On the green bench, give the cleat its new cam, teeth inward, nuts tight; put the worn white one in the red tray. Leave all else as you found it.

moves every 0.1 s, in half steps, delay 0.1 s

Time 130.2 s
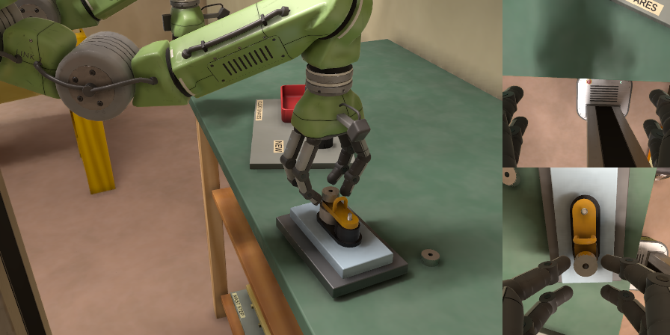C530 R523600412500600500407500462027t518479647i518522647m482522646r482479646e449558418 L466597524500600500529500404126t518574647i518426647m482426647r482574647e394559514

Rt500504500i500495500m500496500r500505500
Rt500501500m500496500
Ri500499500m500499500r500501500
Rt500513495i500482492m500484494r500516493
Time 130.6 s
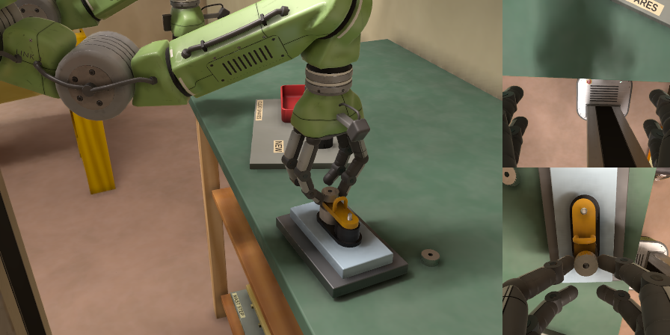C530 R523600412500600500407500462021t518481647i518518647m482517646r482484646e449558418 L466597524500600500529500404126t518574647i518426647m482426647r482574647e394559514

Rt500524488i500467482m500470484r500530483
Rt500527487i500464480m500468482r500532481
Rt500524488i500468483m500481489r500519489
Rt500521490i500470486m500484492r500516492
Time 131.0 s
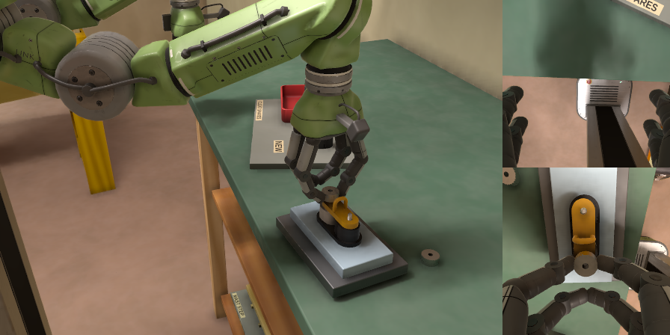C530 R523600412500600500407500462017t518484646i518517646m482506641r482496641e449558418 L466597524500600500529500404126t518574647i518426647m482426647r482574647e394559514

Rt500520492i500472488m500486494r500514494
Rt500518493i500474489m500488495r500512495
Rt500517493i500475489m500489495r500511495
Rt500515494i500478491m500491496r500508496
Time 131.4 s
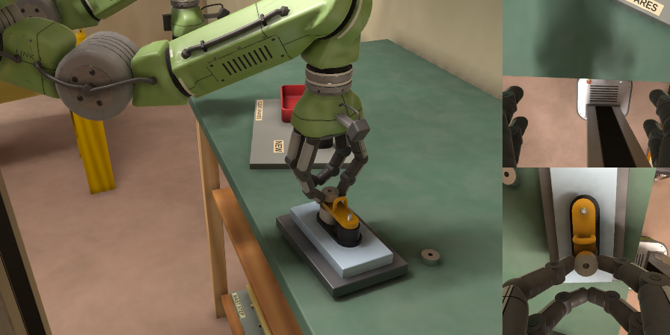C530 R523600412500600500407500462017t518483646i518517646m482507642r482495642e449558418 L466597524500600500529500404126t518574647i518426647m482426647r482574647e394559514

R496498500t500513495i500482493m500495498r500505498
Rt500511496i500485494m500498499r500502499
Rt500510497i500487496m500499500r500501500
Rt500509497i500489496m500501500r500499500
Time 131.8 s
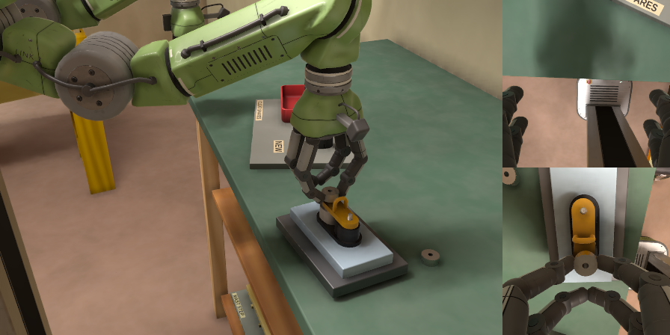C530 R523600412500600500407500462018t518483647i518517646m482508643r482495642e449558418 L466597524500600500529500404126t518574647i518426647m482426647r482574647e394559514

Rt500508497i500490497r500498501
R497498499t500507497i500492497m500503501r500497501
R497494499m500503501r500497501
R497488499
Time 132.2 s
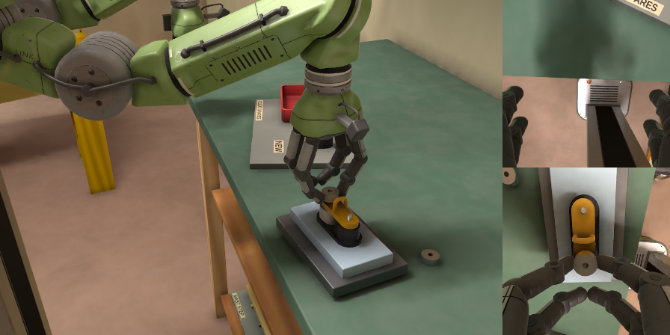C530 R523600412500600500407500462019t518482647i518517647m482509643r482492643e449557418 L466597524500600500529500404126t518574647i518426647m482426647r482574647e394559514

R497484499t500510496i500489496m500498499r500502499
R497482499t500512496i500485495m500494498r500506498
R497486499t500513495i500482493m500492496r500508496
Rm500493497r500507497
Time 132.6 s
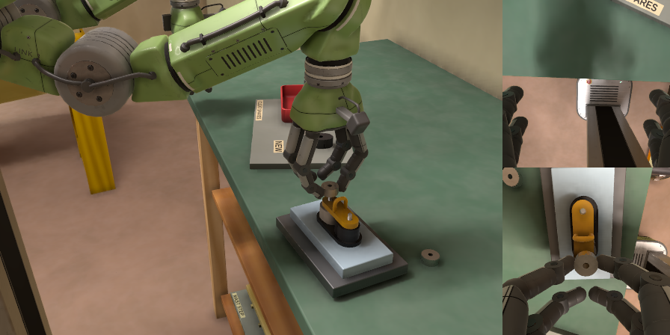C530 R523596412500600500407500463018t518483646i518518647m482508643r482494643e449556417 L466597524500600500529500404126t518574647i518426647m482426647r482574647e394559514

Rt500511496i500483494m500496499r500504499
Rt500510496i500485494m500498499r500502499
R501498502t500507497i500489496m500498499r500501499
R515492514t500503499i500496499m500499499r500501499
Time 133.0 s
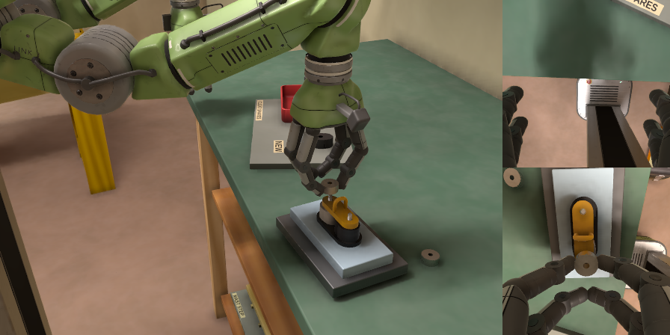C530 R523596412500600500407500463018t518483646i518518647m482508643r482494643e449555417 L466597524500600500529500404126t518574647i518426647m482426647r482574647e394559514

R532486530t500499500i500501500m500500499r500500499
R553490548r500501500
R569502559r500501500
R572522560t500501500r500501500
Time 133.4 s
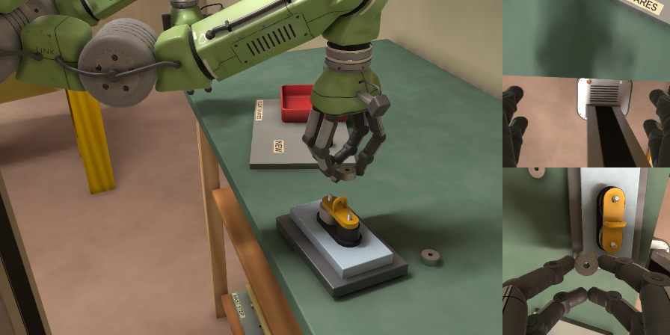C530 R534595421499600500407499462022t518482647i518520647m482508642r482494642e461554420 L466597524500600500529500404126t518574647i518426647m482426647r482574647e394559514

R566542557i500498500m500499500
R550560545
R533572532t500502499
R515564517i500498499
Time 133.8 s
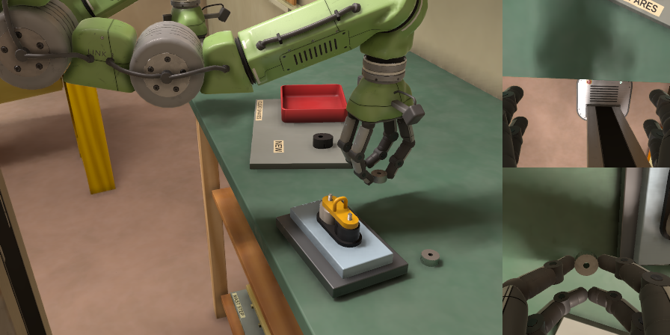C530 R546608431499600500407499462021t518482647i518519647m482508643r482494643e471558424 L466598524500600500529500404126t518574647i518426647m482426647r482574647e393559513

R504550507
R499536503i500497499
R498524501i500497499
R500510500
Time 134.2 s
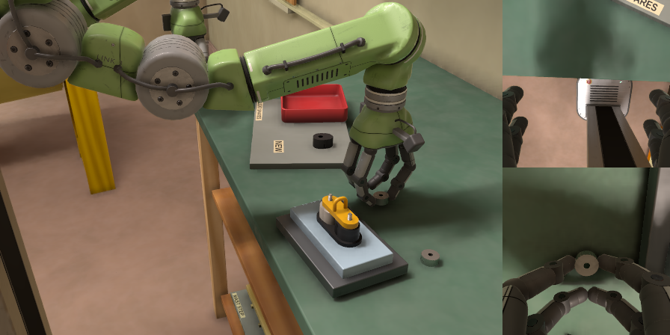C530 R547617432500600500407500462021t518482646i518519647m482508643r482494643e471562424 L466597524500600500529500404126t518574647i518426647m482426647r482574647e393559513

hold
R497498499t500502500i500497499
hold
R497498499i500496499
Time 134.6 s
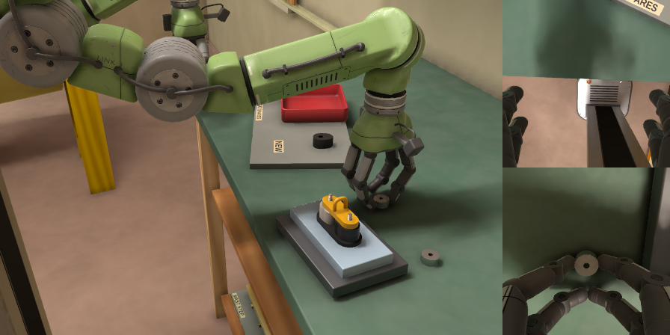C530 R547617432500600500407500462021t518482647i518519647m482508643r482494643e471562424 L466597524500600500529500404126t518574647i518426647m482426647r482574647e393559514

Rt500503499
Rt500500499i500499499m500502500r500498500
Rt500494499i500504499m500509502r500489502
Rt500493499i500505499m500512503r500486503
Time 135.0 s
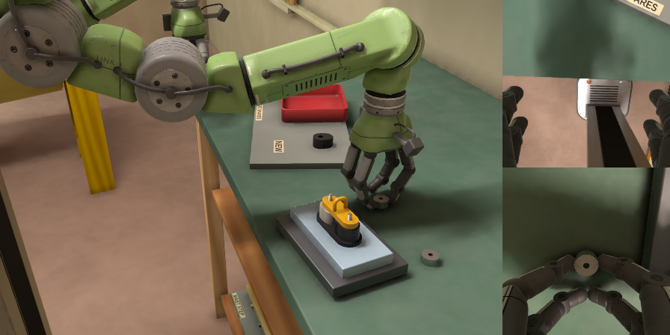C530 R547617432500600500407500462025t518479646i518520646m482512643r482489643e471562424 L466597524500600500529500404126t518574647i518426647m482426647r482574647e393559514

Rt500493500i500506500m500512503r500486503
Rt500498500i500503500m500508502r500491502
Rm500505501r500494501
Rm500503501r500497501
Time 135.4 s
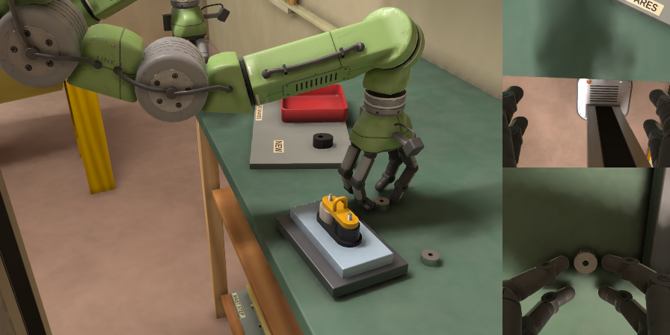C530 R547617432500600500407500462033t518476646i518524646m482523646r482477646e471562424 L466597524500600500529500404126t518574647i518426647m482426647r482574647e393559514

Rt500501501i500500501
hold
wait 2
R497478499t500499500m500501500r500499500
R496456498
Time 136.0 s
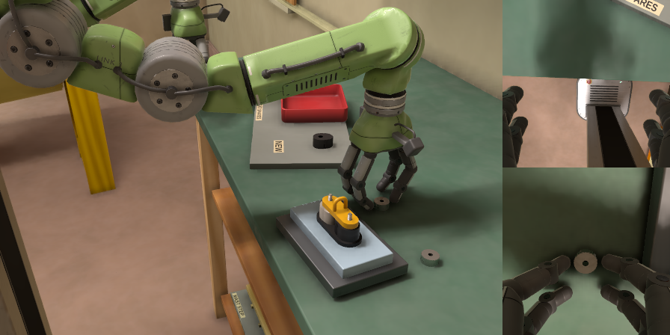C530 R547614432500600500407500462032t518476647i518524647m482524647r482476647e471562424 L466597524500600500529500404126t518574647i518426647m482426647r482574647e393559514

R490442492
R483434482
R475422473
R467416464
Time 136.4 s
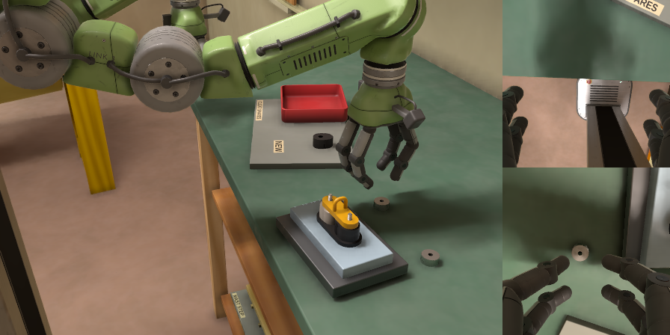C530 R544598427501600500407501462033t518475647i518524647m482524647r482475647e469556423 L466597524500600500529500404126t518574647i518426647m482426647r482574647e393559514

R453438447
R441464430
R437486424
R438498425
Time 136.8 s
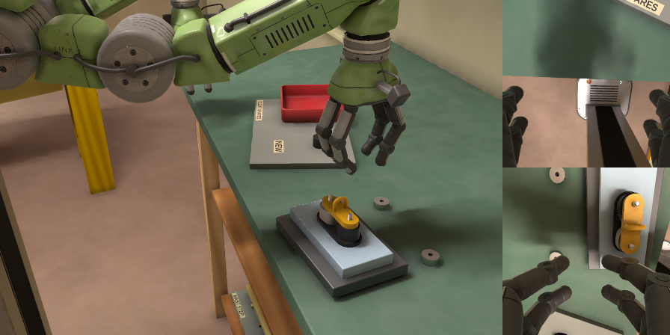C530 R533591415501600500407501463033t518475647i518524647m482524647r482475647e459553418 L466597524500600500529500404126t518574647i518426647m482426647r482574647e394559514

R449504442
R465504460
R482502481
hold
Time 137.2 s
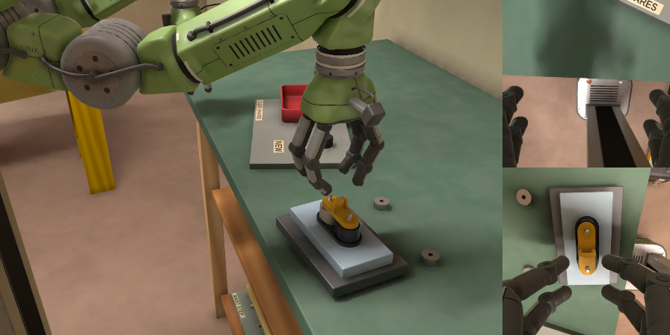C530 R525592405501600500407501462033t518475647i518524647m482524647r482475647e452553416 L466597524500600500529500404126t518574647i518426647m482426647r482574647e394559514

hold
hold
R497516499
R497532502
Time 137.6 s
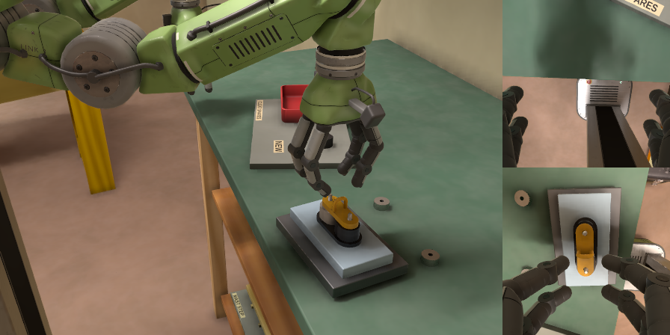C530 R526594406500600500407500462033t518475647i518524647m482524647r482475647e452554416 L466597524500600500529500404126t518574647i518426647m482426647r482574647e394559514

R497532502
R498524501
R498514501
hold
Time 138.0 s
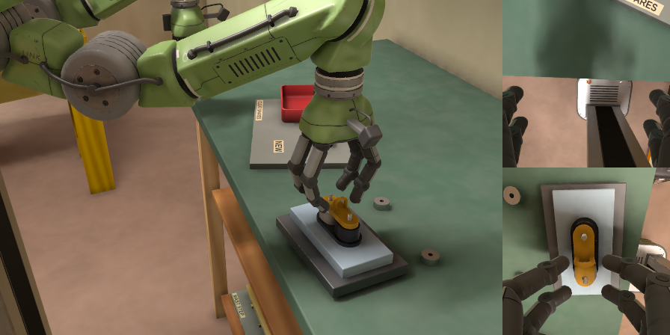C530 R526599406500600500407500463033t518475647i518524647m482524647r482475647e452557416 L466597524500600500529500404126t518574647i518426647m482426647r482574647e394559514

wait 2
Rt500506500i500494500m500495500r500505500
hold
Rt500506500i500494500m500495500r500505500
Rt500501500i500498500m500498500r500502500
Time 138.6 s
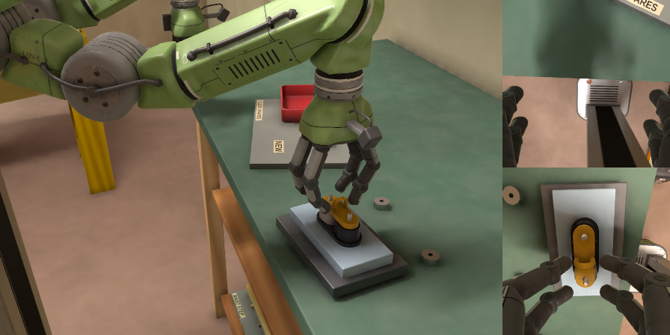C530 R525599406500600500407500462022t518481647i518519647m482520647r482480647e452557416 L466597524500600500529500404126t518574647i518426647m482426647r482574647e394559514

Rt500507497i500490496m500491497r500509497
Rt500513495i500482493m500482494r500518494
Rt500514495i500481492m500482493r500518493
Ri500483493m500488495r500512495
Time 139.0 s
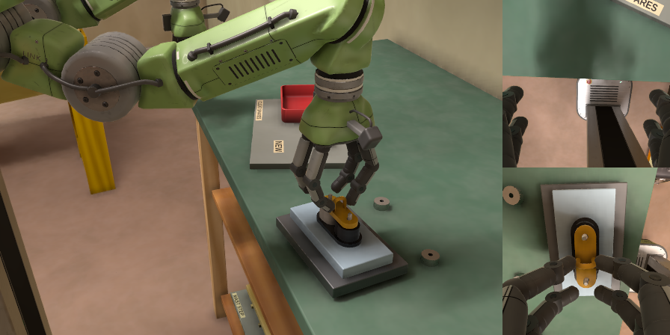C530 R525599406500600500407500462016t518484646i518516646m482509643r482491643e452557416 L466597524500600500529500404126t518574647i518426647m482426647r482574647e394559514

Rt500510497i500486495m500497499r500503499
Rt500507498i500490497m500502501r500498501
Rt500505498i500493498m500504502r500496502
R497492499t500504499i500495499m500506503r500494503
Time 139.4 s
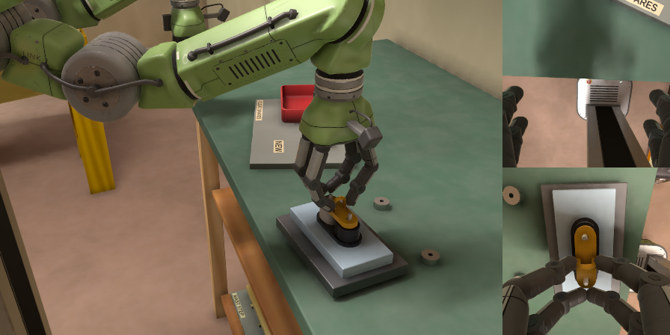C530 R526599406500600500407500462016t518484646i518516646m482507643r482493643e452557416 L466597524500600500529500404126t518574647i518426647m482426647r482574647e394559514

R497482499t500503499i500496499m500507502r500493502
R498476501t500502499i500497499m500506502r500494502
R498474501i500497499
R497480499i500498499m500503501r500497501
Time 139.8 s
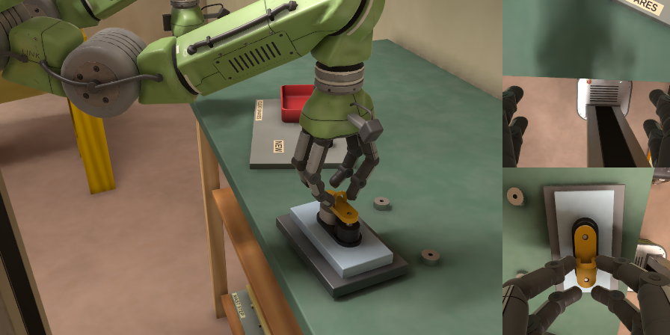C530 R526596406500600500407500463018t518483647i518517647m482514645r482486645e452555416 L466597524500600500529500404126t518574647i518426647m482426647r482574647e394559514

R497490499
Ri500495499m500499500r500501500
R498498501t500504499i500492498m500497499r500503499
Rt500505498i500491497m500495498r500505498
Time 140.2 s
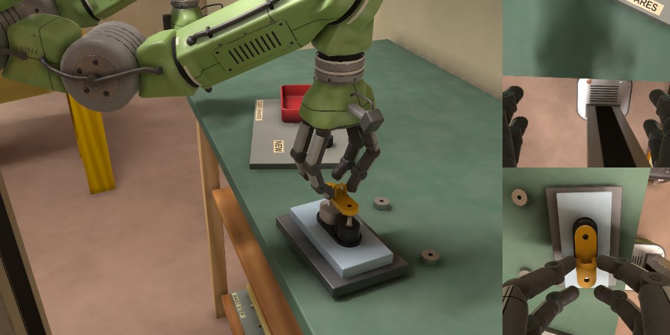C530 R526594406500600500407500462018t518483646i518517647m482515646r482484646e452554416 L466597524500600500529500404126t518574647i518426647m482426647r482574647e394559514

R509494504
R528488512t500504499i500494498m500499500r500501500
R553488522i500496499m500502501r500498501
R574496531
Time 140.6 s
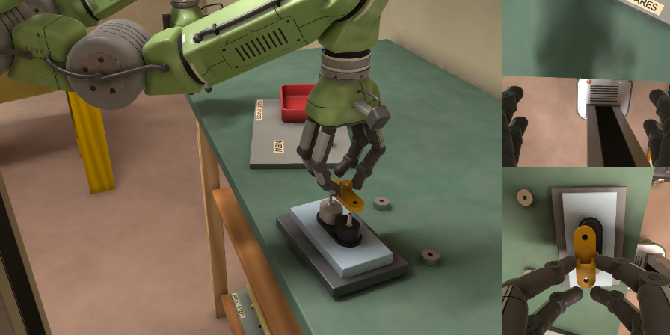C530 R532592408500600500407500463017t518483646i518516647m482512645r482488645e459552416 L466597524500600500529500404126t518574647i518426647m482426647r482574647e394559514

R583514535t500503499i500497499m500503501r500497501
R582536533
R567554528t500502500i500497499m500503501r500497501
R547568521i500498499
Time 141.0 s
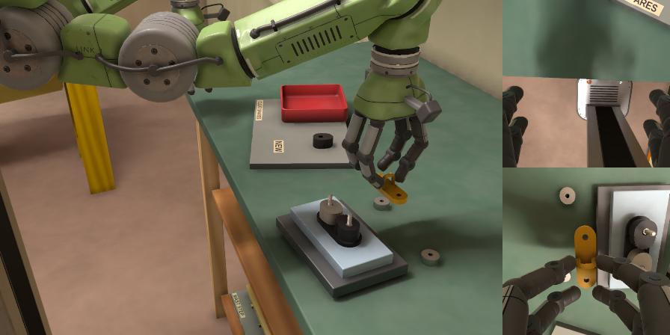C530 R548598415499600500407499462018t518483646i518517647m482515646r482485646e474553418 L466597524500600500529500404126t518574647i518426647m482426647r482574647e394559514

R529568513
R511556507t500501499
R502542503m500501500r500499500
R498530501
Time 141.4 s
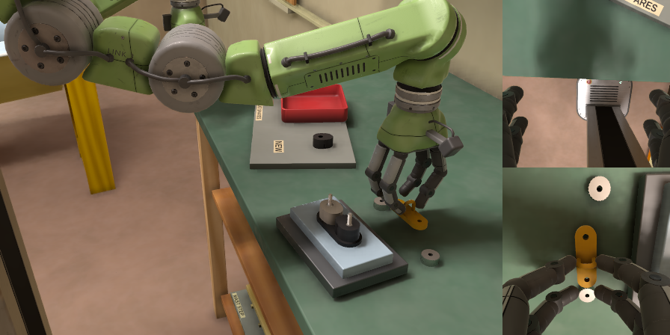C530 R554612417499600500407499462019t518483647i518517647m482516646r482484646e477558418 L466597524500600500529500404126t518574647i518426647m482426647r482574647e393559513

R498516501
Rt500505499i500493498m500496499r500504499
Rt500507498i500490497m500492498r500508498
Rt500508497i500489496m500492497r500508497
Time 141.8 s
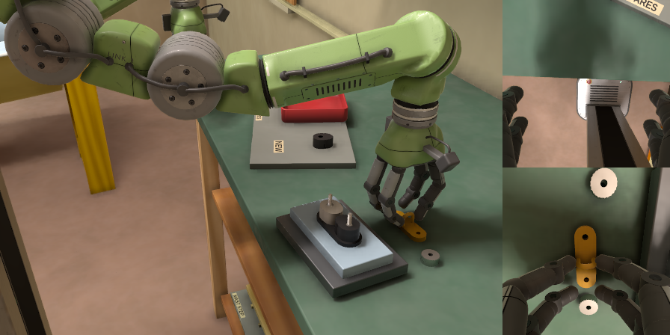C530 R554615417500600500407500462018t518483647i518517646m482515646r482484646e477559419 L466597524500600500529500404126t518574647i518426647m482426647r482574647e393559514

Rt500506498i500491497m500496498r500505498
Rt500503499i500496499m500501500r500499500
Rt500499500i500501500m500504502r500496502
Rt500499500m500505502r500495502
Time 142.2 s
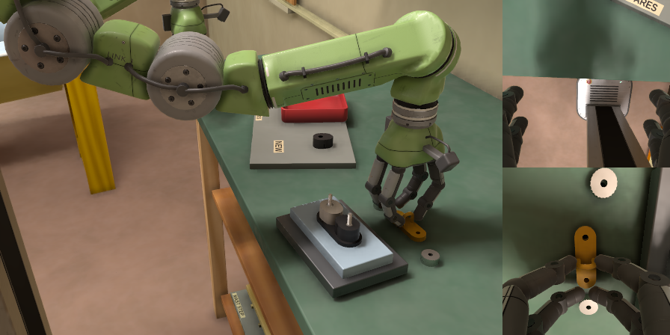C530 R554615417500600500407500462019t518483647i518517647m482512645r482488645e477559418 L466597524500600500529500404126t518574647i518426647m482426647r482574647e393559514

Rt500498500i500502500m500505501r500495501
Rt500498500i500502500m500504500r500496500
Rt500497500i500503500m500504500r500496500
Rt500494500i500506500m500508501r500492501
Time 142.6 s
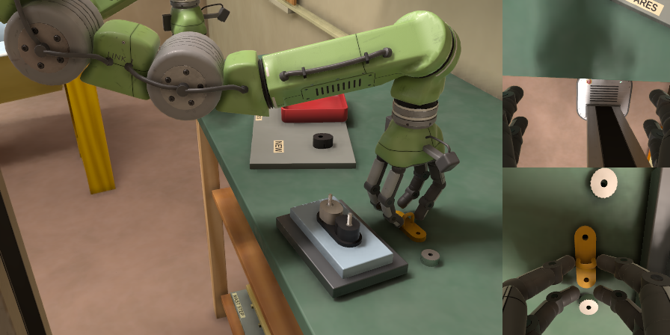C530 R554615417500600500407500462023t518480647i518519647m482516645r482484645e477559418 L466597524500600500529500404126t518574647i518426647m482426647r482574647e393559514

Ri500506500m500508501r500492501
hold
Rm500504501r500496501
hold
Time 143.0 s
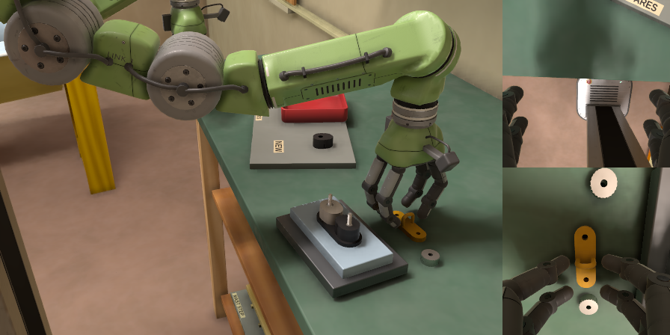C530 R554615417500600500407500462034t518475647i518525647m482524647r482476647e477559418 L466597524500600500529500404126t518574647i518426647m482426647r482574647e393559514

hold
R497480499t500498500i500502500m500503500r500497500
R495460499
R487450498t500498500
R477444497
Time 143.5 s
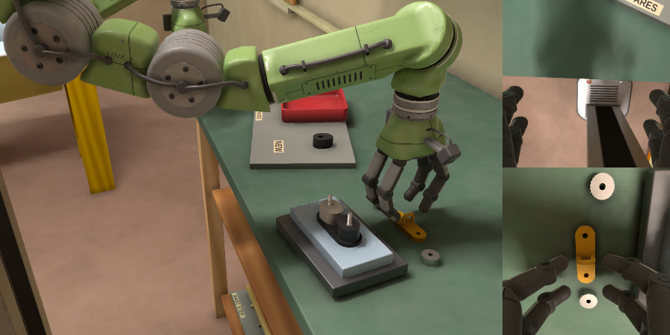C530 R553609417500600500407500462037t518474647i518527647m482527647r482473647e476557418 L466597524500600500529500404126t518574647i518426647m482426647r482574647e393559514

R466432494
R454428492
R435446487
R416470484
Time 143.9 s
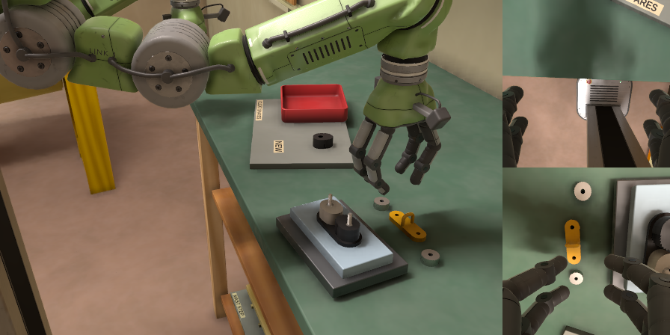C530 R543595415501600500407501462038t518473647i518527647m482527647r482473647e468553418 L466597524500600500529500404126t518574647i518426647m482426647r482574647e393559514

R411492483
R416504484
R436508489
R455508491
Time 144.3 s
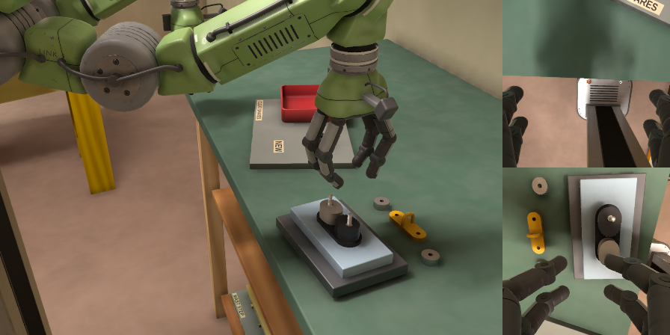C530 R528594412501600500407501463038t518473647i518527647m482527647r482473647e453555417 L466597524500600500529500404126t518574647i518426647m482426647r482574647e394559514

R476506495
hold
hold
hold
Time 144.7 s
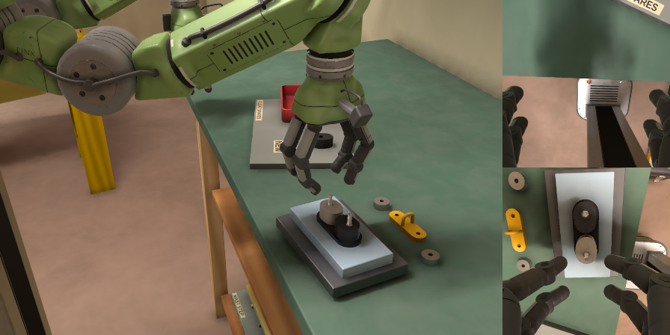C530 R524595411500600500407500462038t518473647i518527647m482527647r482473647e450556417 L466597524500600500529500404126t518574647i518426647m482426647r482574647e394559514

R496514500e496504500
R495530499e496512500
R496536498
R497532499
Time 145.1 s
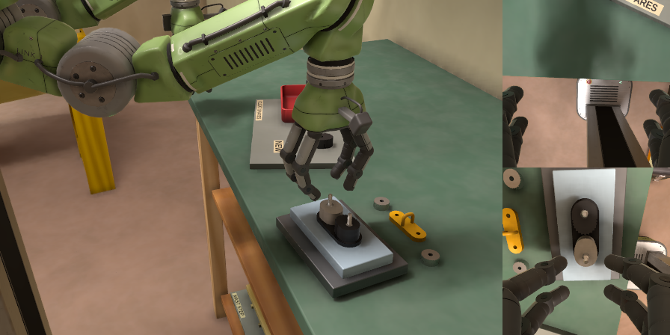C530 R523599411500600500407500462038t518473647i518527647m482527647r482473647e449558417 L466597524500600500529500404126t518574647i518426647m482426647r482574647e394560514

R500524500
R498520501
R498510501
hold
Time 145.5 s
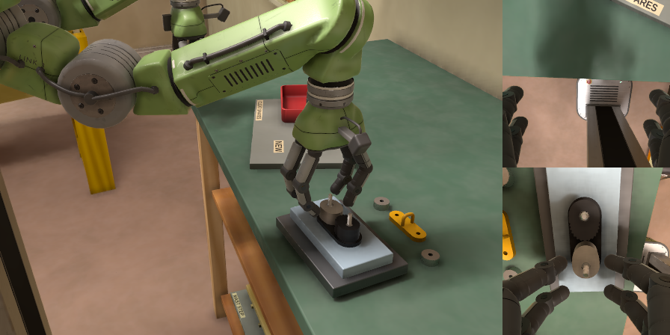C530 R524605411500600500407500463038t518473647i518527647m482527647r482473647e449561417 L466597524500600500529500404126t518574647i518426647m482426647r482574647e394559514

hold
R496498500
Rt500503500i500497500m500497500r500503500
Rt500505500i500494500m500495500r500505500
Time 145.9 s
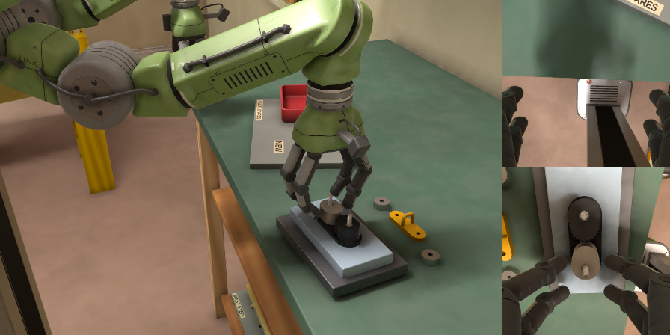C530 R523605411500600500407500462038t518473647i518527647m482527647r482473647e449561417 L466597524500600500529500404126t518574647i518426647m482426647r482574647e394559514

Rt500505500m500495500r500505500
Rt500505500i500495500m500495500r500505500
Rt500504499i500493498m500493498r500507498
Rt500514495i500480492m500480493r500520493
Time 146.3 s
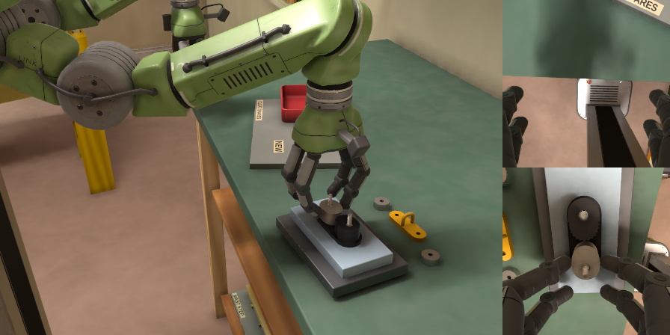C530 R523605411500600500407500462027t518478647i518522647m482522647r482478647e449561417 L466597524500600500529500404126t518574647i518426647m482426647r482574647e394559514

Rt500522491i500468485m500470486r500530486
Rt500520491i500472487m500477489r500523489
Rt500517494i500476491m500491497r500509497
Rt500513496i500482494m500498500r500502500
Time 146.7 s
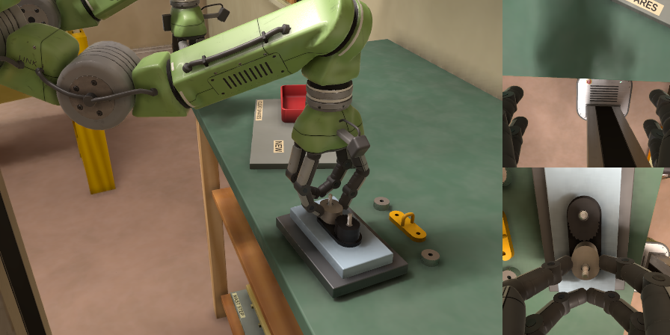C530 R523605411500600500407500462023t518480646i518519646m482505641r482495641e449561417 L466597524500600500529500404126t518574647i518426647m482426647r482574647e394559514

Rt500509497i500487496m500502502r500498502
R497496499t500506498i500491497m500506502r500494502
R497484499t500505499i500493499m500507503r500493503
R498472501t500504499i500495499m500507503r500493503
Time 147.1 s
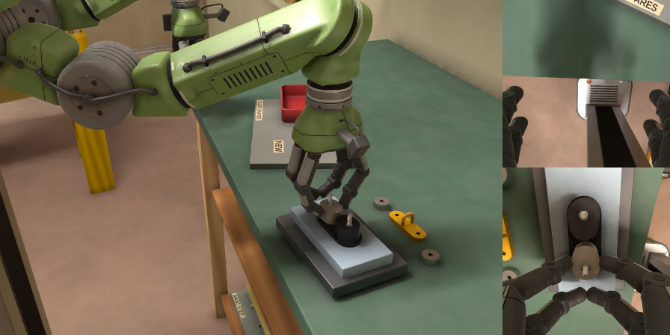C530 R523604411500600500407500462025t518479646i518520646m482509643r482491643e449560417 L466597524500600500529500404126t518574647i518426647m482426647r482574647e394559514

R498466501t500504499i500496499m500506502r500494502
R497464499t500503499m500505501r500495501
R497466499i500496499
R498470501t500502499i500496499
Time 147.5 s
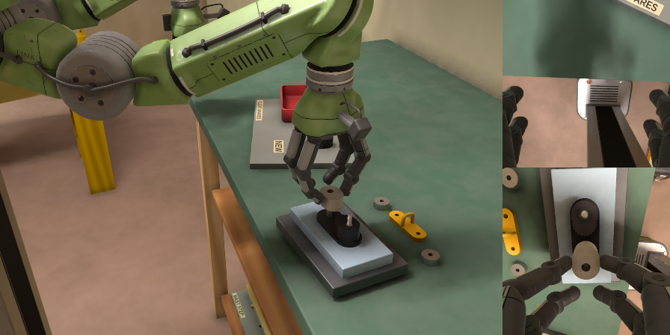C530 R523596411500600500407500462026t518479647i518521647m482517646r482483646e450556417 L466597524500600500529500404126t518574647i518426647m482426647r482574647e394559514

R498482501
Rt500504499i500494499m500499500r500501500
Rt500507498i500491497m500495498r500505498
Rt500509497i500488496m500493497r500507497
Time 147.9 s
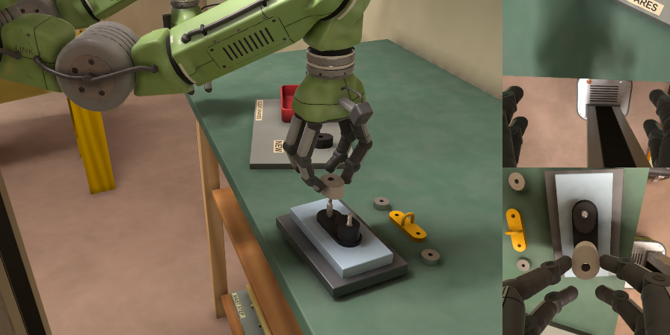C530 R523594411500600500407500462026t518479647i518521647m482517646r482483646e450554417 L466597524500600500529500404126t518574647i518426647m482426647r482574647e394559514

R498498504500498500500t500507498i500490497m500495499r500505499
R499492526500492500500t500506498i500492497m500499500r500501500
R501488553500484500500t500505499i500493498m500502501r500498501
R503490580500476500500t500504499i500494498m500504501r500496501
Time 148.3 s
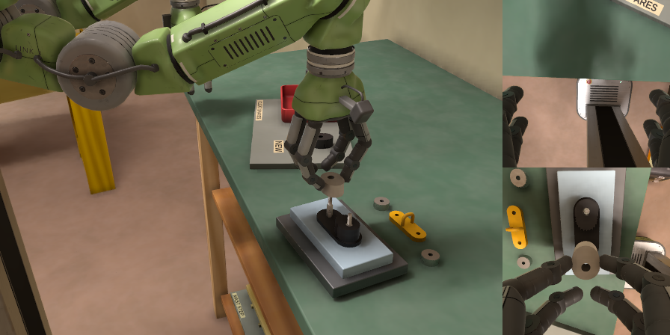C530 R524593415500600500409500459025t518480646i518520647m482512644r482488644e450553419 L466597524500600500529500404126t518574647i518426647m482426647r482574647e394559514

R503494600500470500500t500503499i500495498m500504501r500496501
R504498609500468500500i500496499m500504501r500496501
R505500611502468499500t500503499m500503501r500497501
R505500611502468499500t500505499i500493499m500499500r500501500
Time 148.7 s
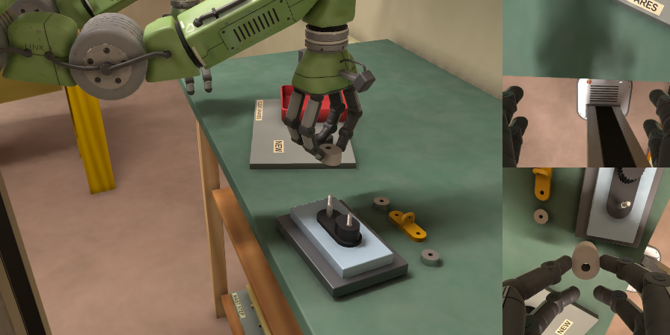C530 R525593440500600500423500437026t518479647i518521647m482516645r482484645e453553425 L466597524500600500529500404126t518574647i518426647m482426647r482574647e394559514

R504500609502466499500t500507498i500490497m500495499r500505499
R504500609502466499500t500508498i500489497m500494498r500506498
R505500611503468501500t500506498i500491497m500497499r500503499
R505500611503468501500t500505499i500493498m500501501r500499501
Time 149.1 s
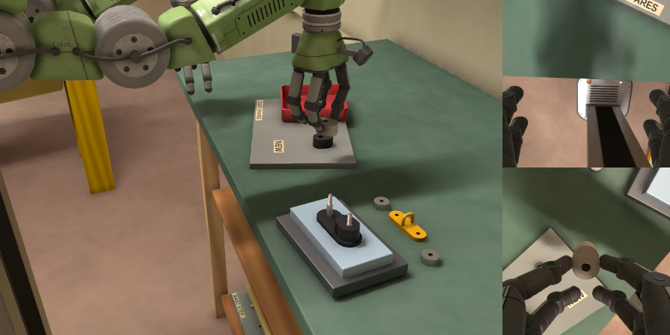C530 R526593464499600499441499419025t518480647i518521647m482512644r482488644e459551434 L466597524500600500529500404126t518574647i518426647m482426647r482574647e394559514

R505500611502466499500t500504499i500494498m500504501r500496501
R505500611502466499500t500503499i500495498m500504501r500496501
R505500611503468498500t500503499i500496499m500504501r500496501
R505502608503468498500m500503501r500497501
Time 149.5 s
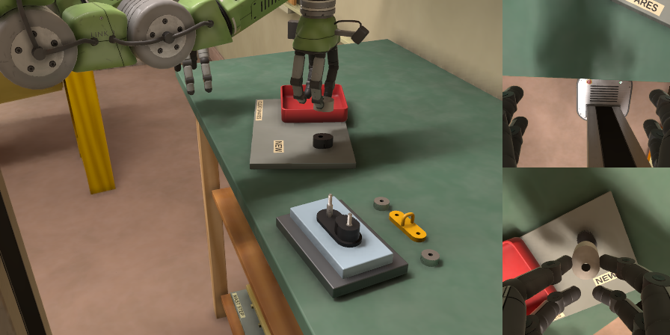C530 R528594489499600499463499407026t518479647i518521647m482516645r482484645e466548447 L466597524500600500529500404126t518574647i518426647m482426647r482574647e394559514

R505506608503468498500t500502499i500497499
R504512606503468498500m500502500r500498500
R505516599502468499500
R505516580502474499500t500504499i500494499m500499500r500501500
